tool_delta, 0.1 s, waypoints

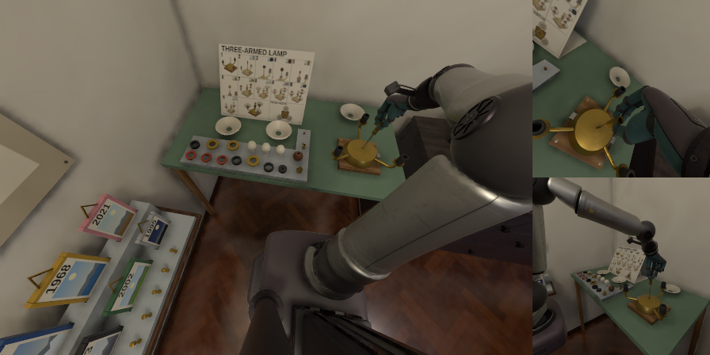R 408 451 480, -3 100 -6, 14 6 99, 7, tips 16 34 124, 24 57 125, 6 56 126, -10 42 58, -22 41 52. Base. Camera 1427, 0 87 50, 100 0 0

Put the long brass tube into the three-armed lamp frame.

R497504564500531500493t501506498i499497499m500497499r500501499l501500499 B500500500
